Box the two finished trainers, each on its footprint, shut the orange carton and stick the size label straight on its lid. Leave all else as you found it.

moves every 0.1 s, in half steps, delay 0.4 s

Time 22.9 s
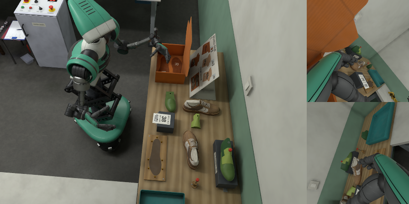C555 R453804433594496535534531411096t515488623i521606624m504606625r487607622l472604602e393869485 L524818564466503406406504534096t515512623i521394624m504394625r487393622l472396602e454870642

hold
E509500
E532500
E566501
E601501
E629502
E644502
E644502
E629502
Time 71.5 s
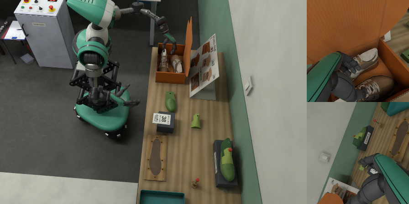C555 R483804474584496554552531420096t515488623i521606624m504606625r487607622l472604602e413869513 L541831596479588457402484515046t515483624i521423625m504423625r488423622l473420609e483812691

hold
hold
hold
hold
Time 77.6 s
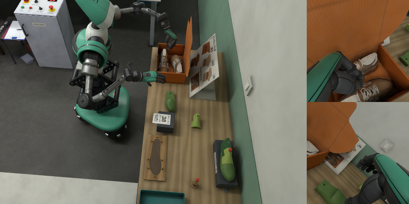C555 R519816510546588510586453519082t515498625i521595625m504595625r488596622l473593608e410833480 L542824596480588457402485515000t514461624i522452625m504451625r487449622l473447609e484809688

R500458500e498456502 L502458500e492466486
R500460500e498458504 L502462500e492466488
R500456500e498456502 L500456500e492464486
R500456500e500456502 L500456500e492462488
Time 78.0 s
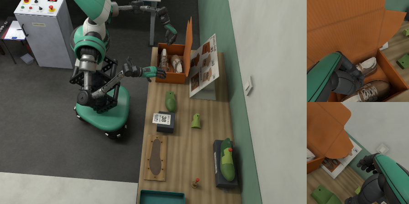C555 R519805510547588510586452519082t515498625i521595625m504595625r488596622l473593608e411824480 L541813596480588457402485515000t514461624i522452625m504451625r487449622l473447609e482803685

R500456500e500456502 L500458500e492464488
R500460500e498458504 L500460500e492466488
R502456500e500456504 L500458500e492466486
R502456500e500456504 L500456500e494466486
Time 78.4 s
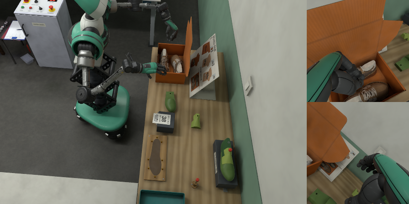C555 R519796510547588510586452519082t515498625i521595625m504595625r488596622l473593608e411815480 L541804596480588457402485515000t514461624i522452625m504451625r487449622l473447609e480796682

R500458500e500456504 L500460500e494468484
R500468500e496462506 L502468502500500502500e492472486
R500480500e498474508 L500480500e494484486
R502492500500500502500e500490506 L500492500e496498488
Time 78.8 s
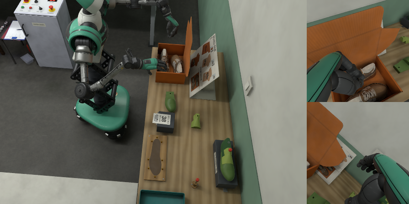C555 R519788510546588510586452519082t515498625i521595625m504595625r488596622l473593608e411806481 L541796596480588457402485515000t514461624i522452625m504451625r487449622l473447609e479789680

L500502500e498508494
hold
hold
hold
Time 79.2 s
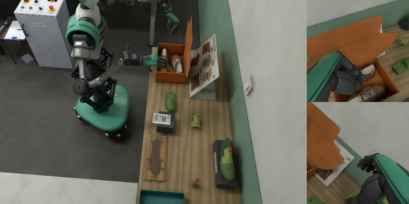C555 R519783510546588510586453519082t515498625i521595625m504595625r488596622l473593608e410801482 L541791596479588457402484515000t514461624i522452625m504451625r487449622l473447609e477786677

R502496512500502498500 L496490498502500498500
R507496524502502496500 L492482496504500496500
R515494544502502492500 L488470492506500494500
R524494561504504490500 L484460490508500492500
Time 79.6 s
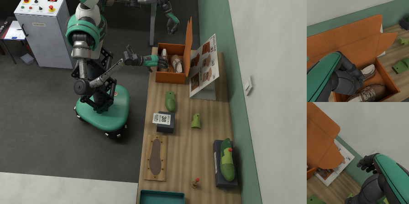C555 R520783510546588510586453519082t515498625i521595625m504595625r488596622l473593608e411801482 L542791596479588457402484515000t514461624i522452625m504451625r487449622l473447609e477786677

R530494581504504486500 L478448489510498488500
R537494595506506484500 L474440487512498486500
R539498603505506482500 L480440487512498484500
R539504603507506482500 L492444488512498486500
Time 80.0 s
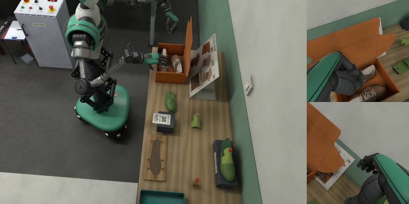C555 R523783517549586511585449517082t515498625i521595625m504595625r488596622l473593608e414801482 L540787595483590460402487514000t514461624i522452625m504451625r487449622l473447609e478784676

R539518601507506482500 L510454490512498486500
R541530599505506482500 L528462493512500486500
R539544597505506480500 L548474499512500486500
R539554593505506482500 L562480500510500486500
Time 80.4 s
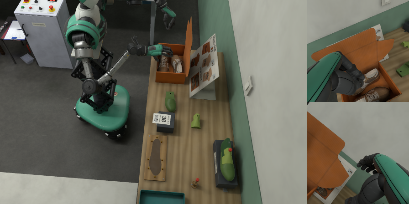C555 R531782537559580511579440512082t515498625i521595625m504595625r488596622l473593608e425805488 L536776592493594467401497512000t514461624i522452625m504451625r487449622l473447609e480778674

R537560591505506482500 L574484500510500484500
R537560591505508482500 L580488498511500482500
R537560593503508480500 L586490497511500482500
R539558593503508480500 L590490495511502480500
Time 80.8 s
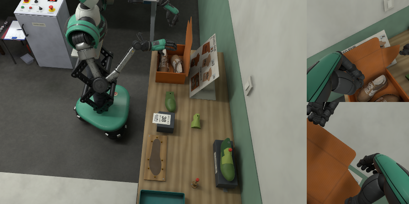C555 R540790556569572511572431507082t515498625i521595625m504595625r488596622l473593608e432818504 L545770592502597474401506512000t514461624i522452625m504451625r488449622l473447609e482771669

R539556591503508482500e497532602 L594490495511502480500
R537554589503506482500e508514580 L594492495511502480500
R530548579504506484500e518502551 L584492495509500480500
R526540565504504486500e523494533 L568494494509500482500
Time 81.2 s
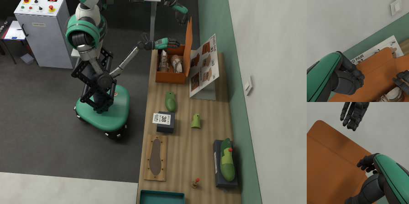C555 R548802575577563509563422501082t515498625i521595625m504595625r488596622l473593608e433829525 L562768591513597481402516514000t514461624i522451625m504451625r488449622l473447609e484766662

R519528545502504490500e521492521 L550496494506500488500t501496499
R513516530502502492500e516492514 L532496497504500492500i500499500
R504508514 L516498500
hold
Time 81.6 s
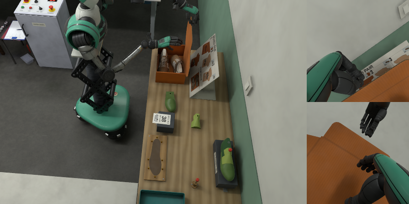C555 R555812591584554507554416497082t515498625i521595625m504595625r488596622l473593608e436830538 L579766590525596488405527516000t514461624i522451625m504451625r488449622l473447609e484759651

L502500500500500498500
R500498500 L500500500
hold
hold
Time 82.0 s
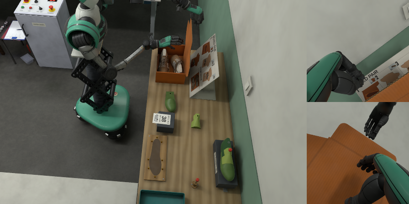C555 R557814595586551507551414496082t515498625i521595625m504595625r488596622l473593608e438830539 L584766590528595490406530517000t514461624i522452625m504451625r488449622l473447609e483757647

R506500500e508496496 L502508500
R514500500e518490491 L504516500i500498500
R526500499e532482487 L506532500t500497499
R534498497e540476487 L508540500500500498500
R534500497e538476489 L498542500500500494500
